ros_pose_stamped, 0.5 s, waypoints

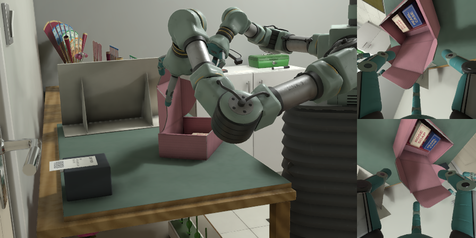R 513 -68 240, 37 59 -72, -8 79 61, 106, tips 0 -66 145, 50 29 147, -51 29 147. L 515 195 240, 36 -59 -72, 10 79 -61, 107, tips 0 66 145, 50 -29 147, -52 -30 146. Base. Camera 90 1405 439, 32 -92 -23, -95 -32 -4
right_pose: {position: {x: 0.5131, y: -0.0680, z: 0.2403}, orientation: {x: 0.022, y: 0.927, z: 0.323, w: 0.191}}
right_gripper: {position: 0.1060}
right_thumb: {thumb_x: 0.0000, thumb_y: -0.0657, thumb_z: 0.1453}
right_index: {index_x: 0.0505, index_y: 0.0290, index_z: 0.1467}
right_middle: {middle_x: -0.0513, middle_y: 0.0294, middle_z: 0.1470}
left_pose: {position: {x: 0.5150, y: 0.1954, z: 0.2405}, orientation: {x: -0.015, y: 0.926, z: -0.324, w: 0.191}}
left_gripper: {position: 0.1066}
left_thumb: {thumb_x: 0.0000, thumb_y: 0.0658, thumb_z: 0.1451}
left_index: {index_x: 0.0502, index_y: -0.0288, index_z: 0.1471}
left_middle: {middle_x: -0.0520, middle_y: -0.0303, middle_z: 0.1463}
base: {forward: 0.0000, left: 0.0000, turn_left: 0.000}

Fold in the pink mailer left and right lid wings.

right_pose: {position: {x: 0.5605, y: -0.0871, z: 0.2545}, orientation: {x: 0.191, y: 0.892, z: 0.410, w: 0.014}}
right_gripper: {position: 0.1050}
right_thumb: {thumb_x: 0.0000, thumb_y: -0.0602, thumb_z: 0.1464}
right_index: {index_x: 0.0522, index_y: 0.0298, index_z: 0.1465}
right_middle: {middle_x: -0.0531, middle_y: 0.0303, middle_z: 0.1467}
left_pose: {position: {x: 0.5624, y: 0.2139, z: 0.2546}, orientation: {x: -0.187, y: 0.893, z: -0.410, w: 0.011}}
left_gripper: {position: 0.1044}
left_thumb: {thumb_x: 0.0000, thumb_y: 0.0611, thumb_z: 0.1462}
left_index: {index_x: 0.0521, index_y: -0.0297, index_z: 0.1469}
left_middle: {middle_x: -0.0523, middle_y: -0.0299, middle_z: 0.1465}
base: {forward: 0.0000, left: -0.0001, turn_left: 0.000}
